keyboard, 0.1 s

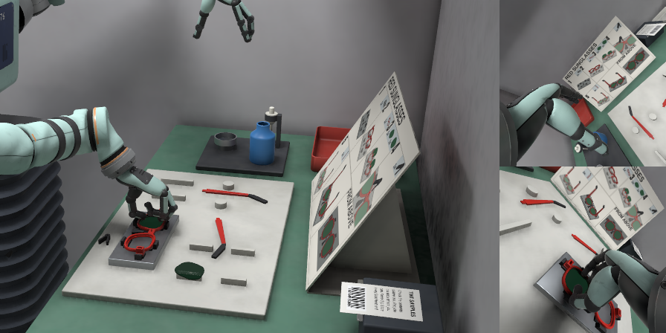R -162 617 1102, 0 100 -1, 99 0 -16, 11, tips 14 23 91, 15 56 92, 5 37 62. L -44 317 1309, 0 100 0, -99 0 12, 81, tips 13 10 103, 18 -89 104, 3 -90 105. Base. Camera 1472, 1 41 91, 100 -3 0

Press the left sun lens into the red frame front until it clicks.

R> d1 f3 s1 x1
